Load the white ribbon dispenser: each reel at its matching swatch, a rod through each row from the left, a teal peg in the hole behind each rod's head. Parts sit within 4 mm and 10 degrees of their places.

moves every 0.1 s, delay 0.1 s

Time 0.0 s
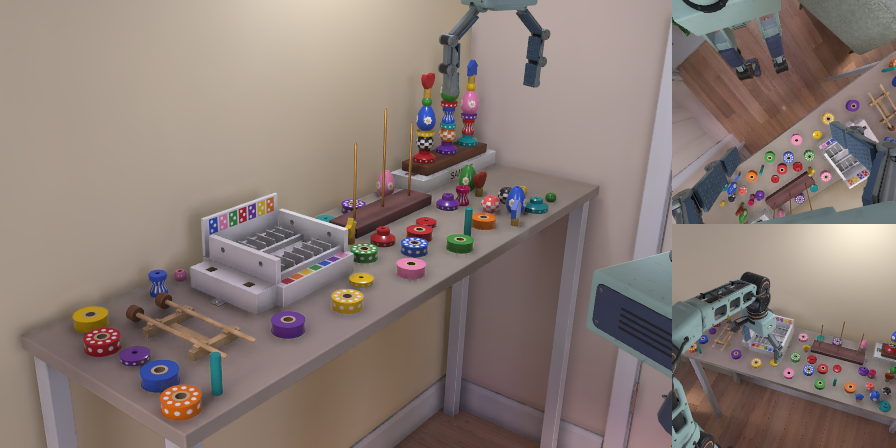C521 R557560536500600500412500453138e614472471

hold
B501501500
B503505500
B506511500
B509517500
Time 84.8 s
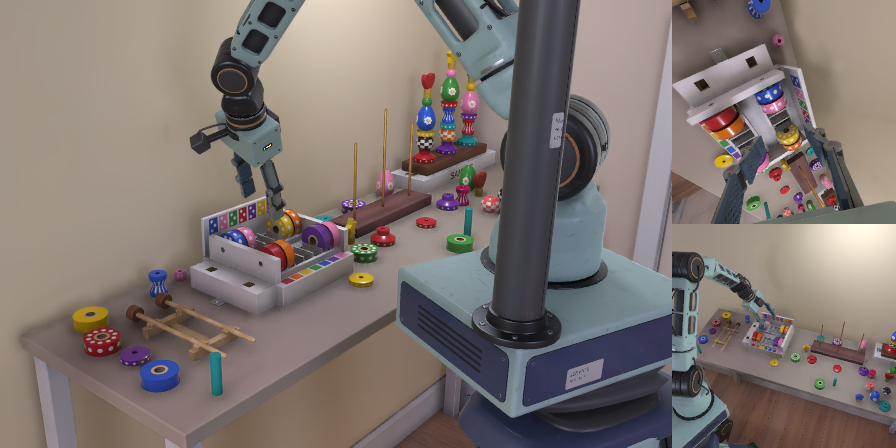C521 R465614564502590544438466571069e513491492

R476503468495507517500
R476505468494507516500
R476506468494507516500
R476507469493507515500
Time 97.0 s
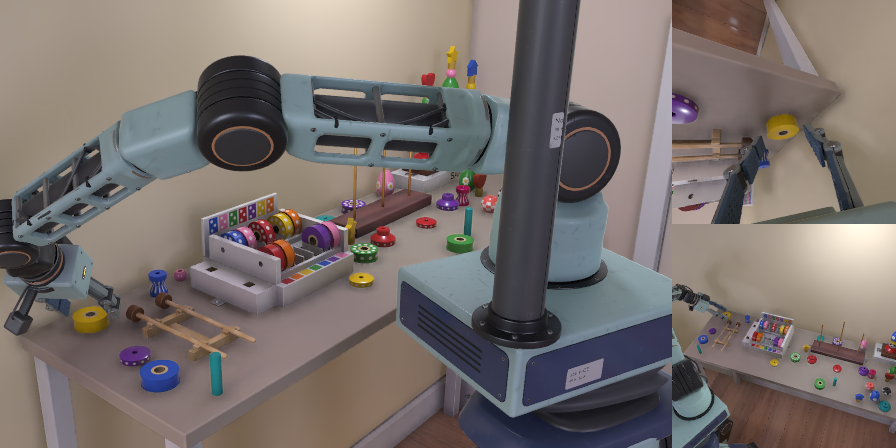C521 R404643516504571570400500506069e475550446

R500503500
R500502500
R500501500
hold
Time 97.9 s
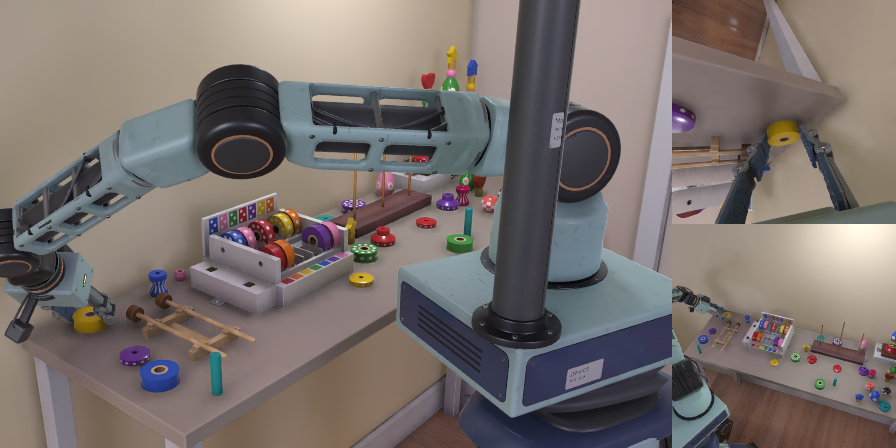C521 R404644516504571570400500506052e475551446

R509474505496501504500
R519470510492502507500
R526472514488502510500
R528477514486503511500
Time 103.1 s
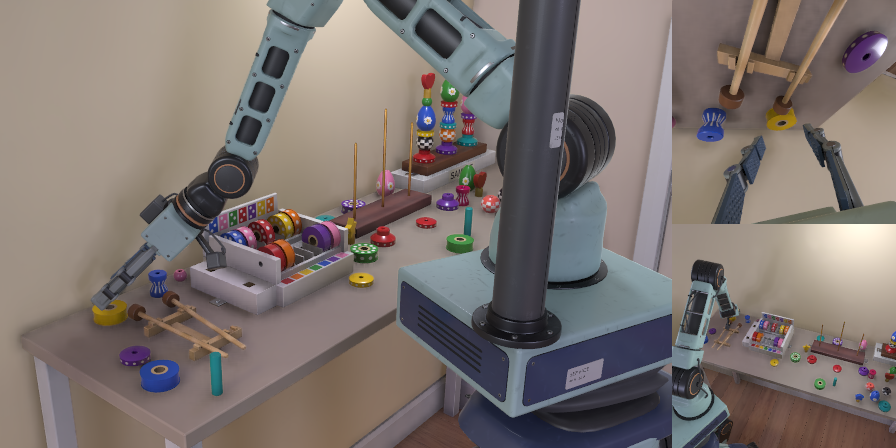C521 R413636525429570508488500401068e503509508

hold
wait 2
R500505500
R500510500
R499514500
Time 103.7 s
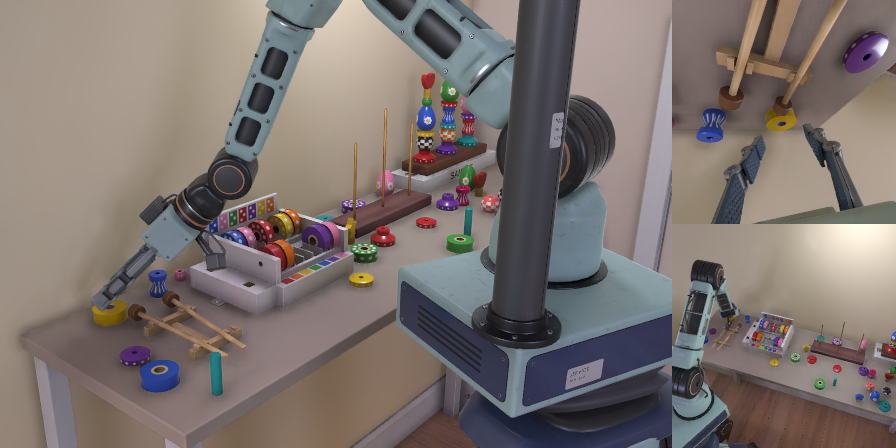C521 R413637525430570509488500401068e502510508

R499514500
R500511500
R501506500500499500479
R500503499
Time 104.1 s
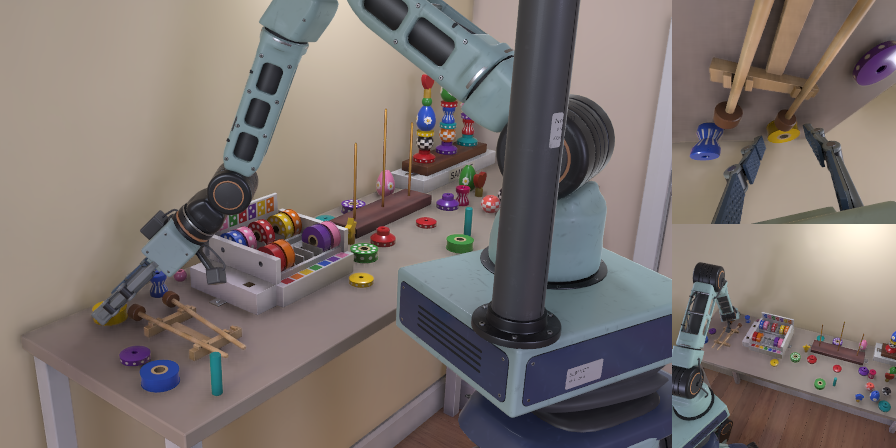C521 R413643525429570508488500401068e499514509

R500502500
R500501500
hold
hold
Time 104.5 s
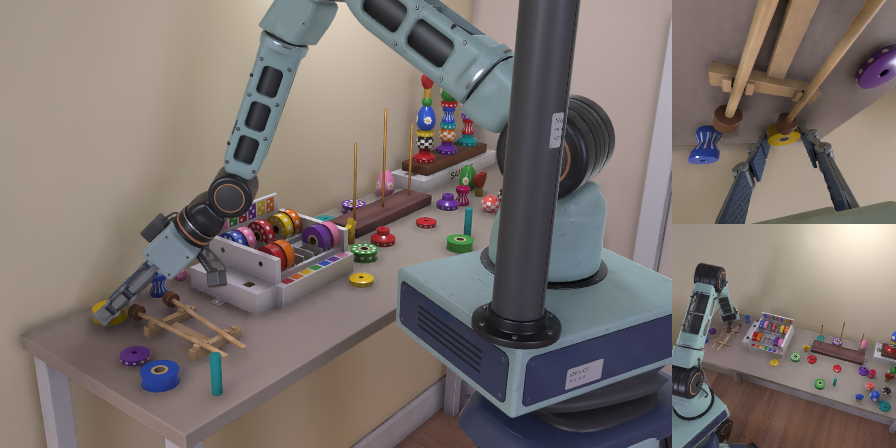C521 R413643525429570508489500401052e499515509

hold
hold
R501493500
R502486501499501500500
R506480503495503500500
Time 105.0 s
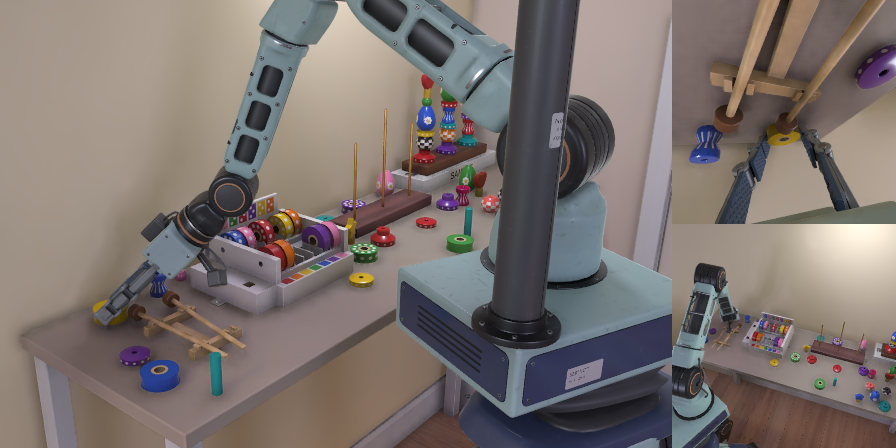C521 R413642525429570508489500401052e500514509

R511478506490506500500
R514481507487508500500e531489523
R515485507485508500500e534495528
R515488508484508500500e538500532
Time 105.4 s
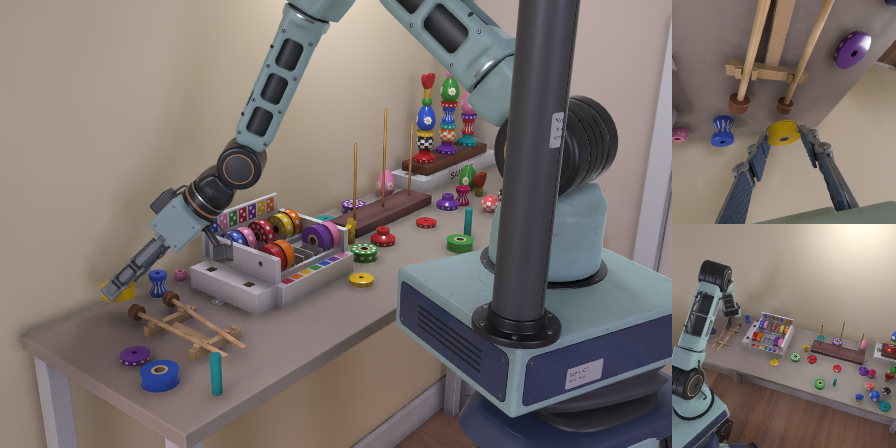C521 R418634527430572505480487403052e510508515

R516489509484509500500e542505535
R516490508484510499500e545510536
R517491508484509498500e546514535
R517491508484509498500
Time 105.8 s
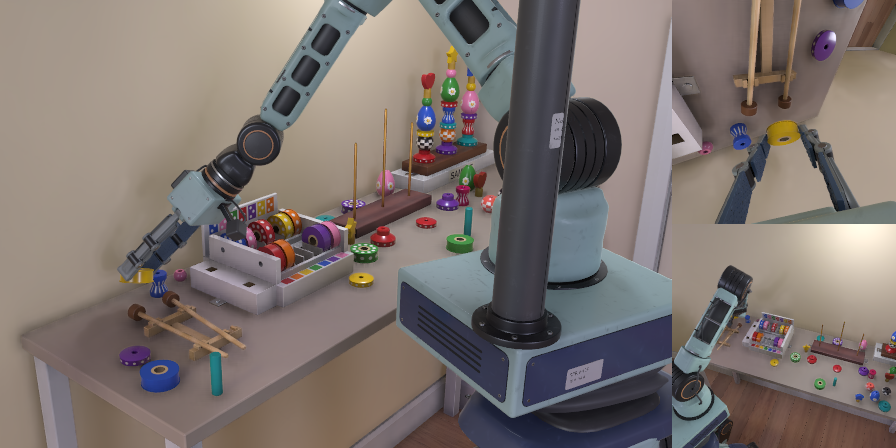C521 R425628531432573497464463414052e532510532

R517492509484510498500
R517492509485510498500e542520524
R517492509485509498500e537518518
R517492508485509497500e533516514
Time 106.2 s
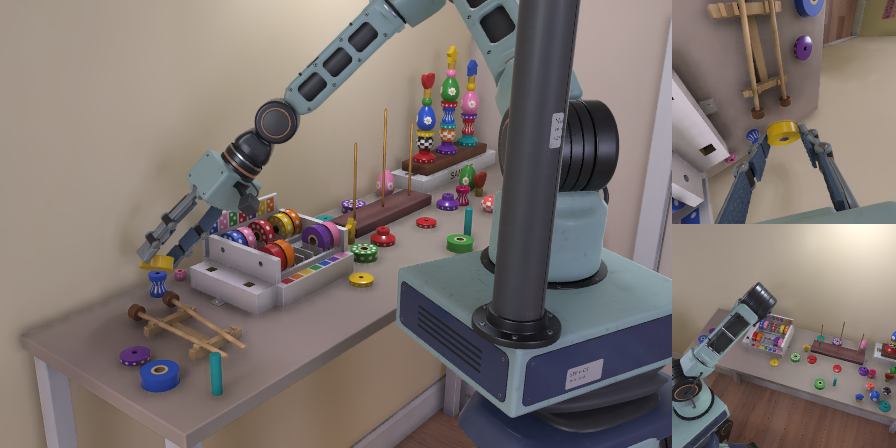C521 R432625535434574490452448429052e546516541

R517493508484509497500e530515511
R518493508485510496500e526513508
R518493508485510496500e524511506
R518493508485510496500
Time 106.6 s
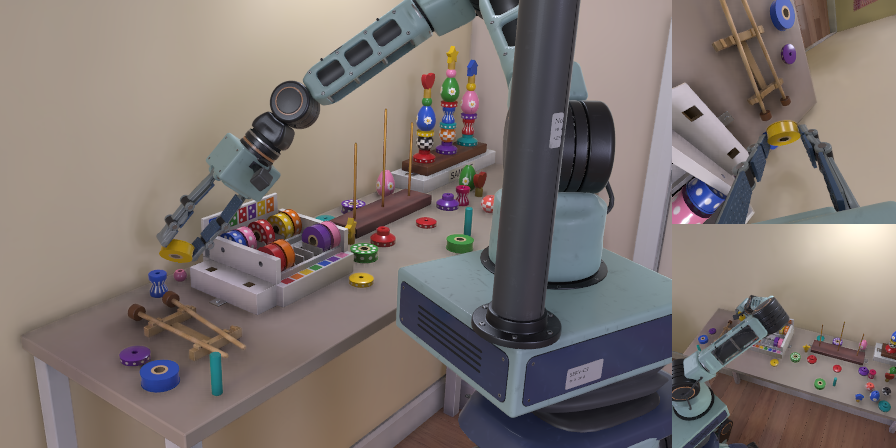C521 R441621539436575482439437453052e561523547

R517493508485509495500
R517494508486509494500
R517493508486510494500
R518493509486510494500
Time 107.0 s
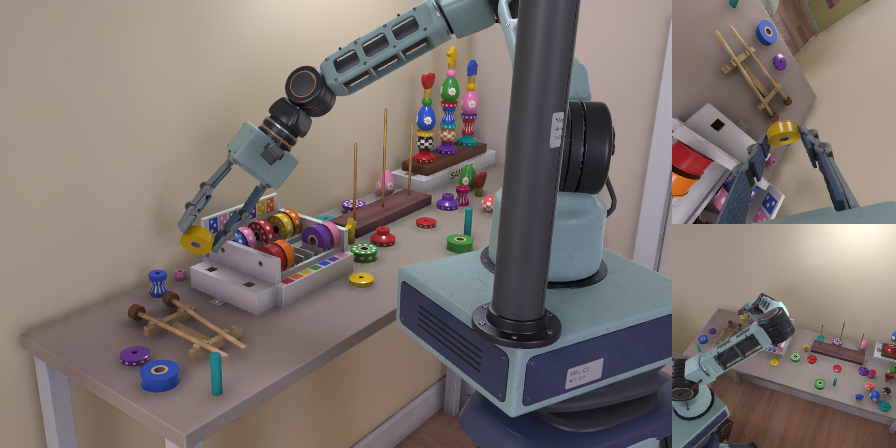C521 R448618543439575474428434478052e568524547

R518494509486510494500
R517494508486510494500
R518494508486510493500
R518494508486509493500
